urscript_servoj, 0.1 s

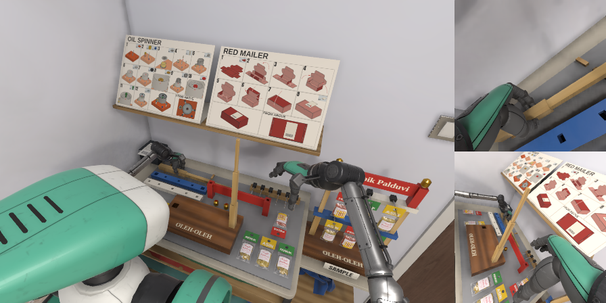R joints 9 105 24 106 135 -65 -17, 446 -281 341, 4 24 -97, 74 64 19, 96, tips 15 -12 123, 21 106 124, 4 106 125, -13 107 122, -28 104 102. L joints 61 29 -35 68 35 -70 18, 693 255 35, -2 0 -100, -100 -1 2, 18, tips 15 -28 124, 23 -61 125, 7 -62 125, -10 -40 58, -21 -40 53. Torso joints 229. Base. Camera -84 -304 841, 76 29 -59, 37 -93 3
servoj([0.1614, 1.8292, 0.4113, 1.8561, 2.3492, -1.1283, -0.2979]) # right
rq_move(0) # right
set_thumb([0.015, -0.012, 0.123]) # right
set_index([0.021, 0.106, 0.124]) # right
set_middle([0.004, 0.106, 0.125]) # right
set_ring([-0.013, 0.107, 0.122]) # right
set_little([-0.028, 0.104, 0.102]) # right
servoj([1.0720, 0.4995, -0.6154, 1.1850, 0.6141, -1.2281, 0.3179]) # left
rq_move(206) # left
set_thumb([0.015, -0.028, 0.124]) # left
set_index([0.023, -0.061, 0.125]) # left
set_middle([0.007, -0.062, 0.125]) # left
set_ring([-0.010, -0.040, 0.058]) # left
set_little([-0.021, -0.040, 0.053]) # left
set_torso([0.229])
set_base([0.000, 0.000, 0.0000])

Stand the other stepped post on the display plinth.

servoj([1.0790, 0.4999, -0.6141, 1.1878, 0.6158, -1.2382, 0.3172]) # left
rq_move(246) # left
set_thumb([0.018, -0.057, 0.113]) # left
set_index([0.021, -0.045, 0.119]) # left
set_middle([0.006, -0.050, 0.120]) # left
set_ring([-0.010, -0.041, 0.057]) # left
set_base([0.000, 0.000, -0.0002])
